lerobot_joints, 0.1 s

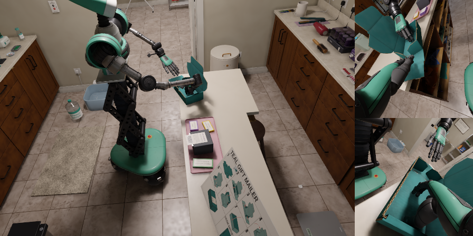R joints 44 14 -41 49 74 -83 -97, 482 -89 897, 1 1 -100, -36 93 0, 63, tips 15 8 124, 23 86 125, 6 85 125, -10 40 66, -21 39 59. L joints -5 65 -31 120 55 -37 -10, 329 198 922, 2 -1 -100, -67 75 -2, 29, tips 56 -104 74, 26 -141 100, 4 -153 102, -17 -144 98, -39 -120 88. Torso joints 432. Base. Camera 409 -1493 2007, -2 73 -68, 100 -5 -8
{"right_j1.pos": 43.8, "right_j2.pos": 14.0, "right_j3.pos": -41.4, "right_j4.pos": 49.4, "right_j5.pos": 74.0, "right_j6.pos": -83.5, "right_j7.pos": -96.8, "right_grip.pos": 66, "right_thumb_x.pos": 15.5, "right_thumb_y.pos": 7.7, "right_thumb_z.pos": 124.4, "right_index_x.pos": 23.4, "right_index_y.pos": 86.2, "right_index_z.pos": 125.3, "right_middle_x.pos": 6.4, "right_middle_y.pos": 85.4, "right_middle_z.pos": 125.0, "right_ring_x.pos": -9.8, "right_ring_y.pos": 39.9, "right_ring_z.pos": 65.9, "right_little_x.pos": -21.1, "right_little_y.pos": 38.7, "right_little_z.pos": 59.4, "left_j1.pos": -5.0, "left_j2.pos": 65.5, "left_j3.pos": -31.4, "left_j4.pos": 120.3, "left_j5.pos": 55.2, "left_j6.pos": -36.8, "left_j7.pos": -9.9, "left_grip.pos": 30, "left_thumb_x.pos": 55.5, "left_thumb_y.pos": -103.6, "left_thumb_z.pos": 74.0, "left_index_x.pos": 26.4, "left_index_y.pos": -141.4, "left_index_z.pos": 99.7, "left_middle_x.pos": 4.1, "left_middle_y.pos": -153.3, "left_middle_z.pos": 102.2, "left_ring_x.pos": -17.3, "left_ring_y.pos": -144.4, "left_ring_z.pos": 97.8, "left_little_x.pos": -39.2, "left_little_y.pos": -120.4, "left_little_z.pos": 88.4, "t1.pos": 431.6, "forward.pos": 0.0, "left.pos": 0.0, "turn_left.pos": 0.0}

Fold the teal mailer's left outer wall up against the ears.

{"right_j1.pos": 44.0, "right_j2.pos": 13.0, "right_j3.pos": -41.6, "right_j4.pos": 46.3, "right_j5.pos": 73.9, "right_j6.pos": -82.7, "right_j7.pos": -98.6, "right_grip.pos": 64, "right_thumb_x.pos": 14.4, "right_thumb_y.pos": 10.4, "right_thumb_z.pos": 124.6, "right_index_x.pos": 24.3, "right_index_y.pos": 86.3, "right_index_z.pos": 126.2, "right_middle_x.pos": 5.3, "right_middle_y.pos": 88.0, "right_middle_z.pos": 126.0, "right_ring_x.pos": -9.9, "right_ring_y.pos": 40.3, "right_ring_z.pos": 65.2, "right_little_x.pos": -20.9, "right_little_y.pos": 38.6, "right_little_z.pos": 59.2, "left_j1.pos": 2.3, "left_j2.pos": 63.3, "left_j3.pos": -37.0, "left_j4.pos": 111.0, "left_j5.pos": 72.8, "left_j6.pos": -35.9, "left_j7.pos": -33.9, "left_grip.pos": 30, "left_thumb_x.pos": 55.6, "left_thumb_y.pos": -103.5, "left_thumb_z.pos": 74.0, "left_index_x.pos": 26.6, "left_index_y.pos": -143.5, "left_index_z.pos": 96.5, "left_middle_x.pos": 4.2, "left_middle_y.pos": -153.2, "left_middle_z.pos": 102.2, "left_ring_x.pos": -17.3, "left_ring_y.pos": -144.5, "left_ring_z.pos": 97.7, "left_little_x.pos": -40.2, "left_little_y.pos": -122.3, "left_little_z.pos": 85.6, "t1.pos": 431.1, "forward.pos": 0.0, "left.pos": 0.1, "turn_left.pos": 0.0}
